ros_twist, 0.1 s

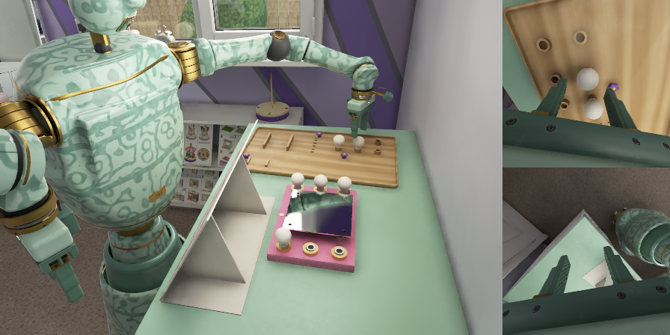R 395 -373 281, 0 0 -100, -99 17 0, 53. L 491 634 89, 2 -1 -100, -12 -99 1, 58. Base. Camera 855 -509 700, -50 68 -54, 83 56 -7

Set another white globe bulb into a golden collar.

right_twist: {linear: {x: 0.000, y: 0.000, z: 0.000}, angular: {x: 0.00, y: 0.00, z: 0.00}}
right_gripper: {position: 0.053}
left_twist: {linear: {x: 0.003, y: -0.001, z: -0.060}, angular: {x: 0.00, y: 0.00, z: 0.00}}
left_gripper: {position: 0.058}
cmd_vel: {linear: {x: 0.000, y: 0.000}, angular: {z: 0.00}}
